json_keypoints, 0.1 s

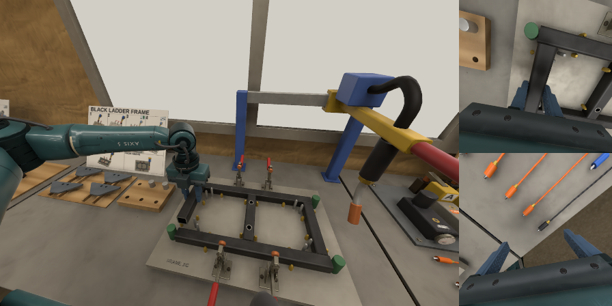R 192 -496 73, 1 0 -100, -50 -87 0, 110. L 423 194 84, -1 0 -100, 0 -100 0, 30. Base. Camera 117 17 463, 83 16 -54, 19 -98 0
{"right": {"points": [191.0, -495.5, 192.8, 224.6, -439.3, 73.0, 160.0, -552.1, 72.5]}, "left": {"points": [424.7, 193.9, 203.6, 423.1, 168.8, 83.7, 423.2, 218.4, 83.6]}, "base": [0.0, 0.0, 0.000]}

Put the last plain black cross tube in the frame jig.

{"left": {"points": [425.3, 194.5, 190.0, 423.7, 174.8, 70.1, 423.9, 213.4, 70.0]}, "base": [-0.2, 0.0, 0.000]}
